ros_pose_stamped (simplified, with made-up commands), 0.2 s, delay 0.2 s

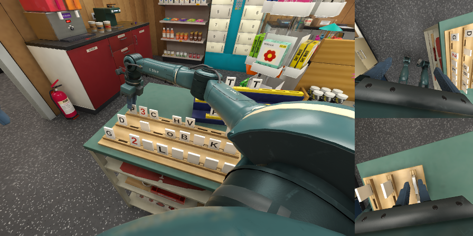R 641 -268 77, 17 19 -97, 48 -88 -9, 22. L 448 106 307, 0 0 -100, 0 -100 0, 110. Base. Head -43 41. Camera 91 -57 473, 55 -51 -66, -68 -73 0
right_pose: {position: {x: 0.6405, y: -0.2681, z: 0.0766}, orientation: {x: -0.962, y: -0.239, z: -0.108, w: 0.073}}
right_gripper: {position: 0.0218}
left_pose: {position: {x: 0.4478, y: 0.1064, z: 0.3066}, orientation: {x: 1.000, y: 0.000, z: 0.001, w: 0.000}}
left_gripper: {position: 0.1100}
base: {forward: 0.0000, left: 0.0000, turn_left: 0.000}
head: {pan: -0.750, tilt: 0.722}

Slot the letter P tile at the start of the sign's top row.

right_pose: {position: {x: 0.6401, y: -0.2680, z: 0.0667}, orientation: {x: -0.962, y: -0.239, z: -0.108, w: 0.072}}
right_gripper: {position: 0.0000}
base: {forward: -0.0001, left: 0.0001, turn_left: 0.000}
